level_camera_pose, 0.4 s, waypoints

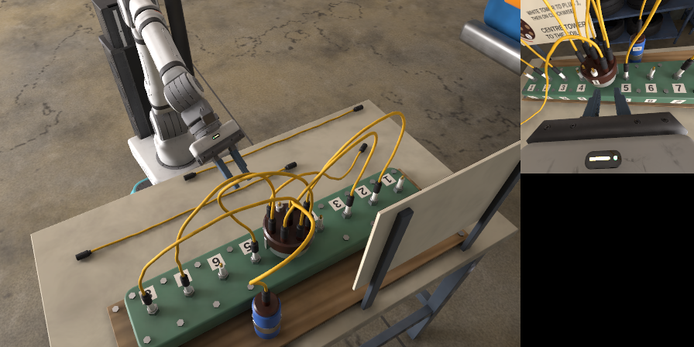R -62 669 563, 53 61 -59, -80 11 -59, 25. Base. Camera 867, -2 76 65, 100 3 0
R484667391553561441420511441025 B500500500

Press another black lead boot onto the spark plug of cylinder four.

R488669409542576451412522459025
